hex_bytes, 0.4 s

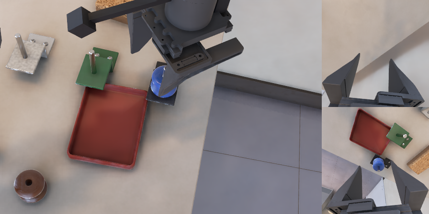R 23 485 313, -4 100 -4, -49 2 87, 75. L -269 491 827, 1 100 2, -43 -2 90, 75. Camera 1401, 7 88 46, 100 -8 0

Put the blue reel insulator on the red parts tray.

70A81192E7FE6FD7EC000800800800800800800000
